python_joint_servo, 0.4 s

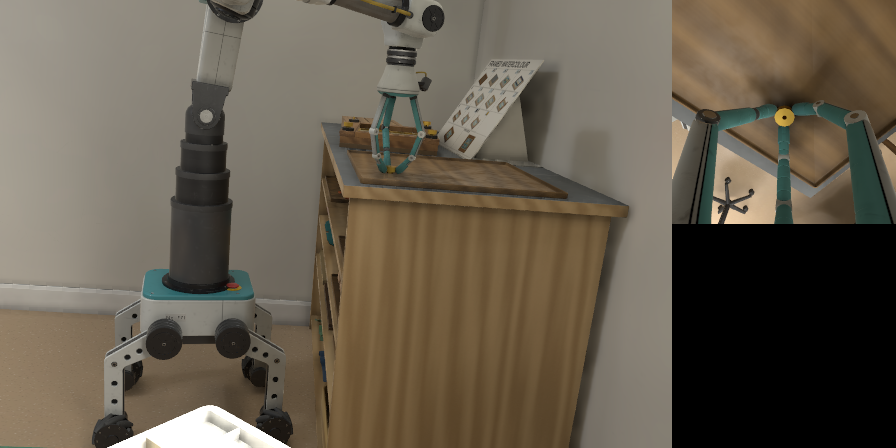R joints 76 100 -80 111 -91 80 -77, 359 -486 819, 0 0 -100, -1 -100 0, 22, tips 0 -17 200, 16 9 200, -15 8 200. Torso joints 269. Base. Camera -66 -1784 1016, 23 94 -23, 97 -22 8
arm.servo_j([1.335, 1.742, -1.390, 1.945, -1.580, 1.404, -1.350])
arm.gripper.move(0.022)
arm.move_thumb(0.000, -0.017, 0.200)
arm.move_index(0.016, 0.009, 0.200)
arm.move_middle(-0.015, 0.008, 0.200)
torso.move(0.269)
base.move(0.000, 0.000, 0.000)

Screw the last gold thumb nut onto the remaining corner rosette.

arm.servo_j([1.336, 1.743, -1.387, 1.946, -1.579, 1.407, -1.349])
arm.gripper.move(0.004)
arm.move_thumb(0.000, -0.003, 0.195)
arm.move_index(-0.002, -0.001, 0.193)
arm.move_middle(0.003, -0.002, 0.193)
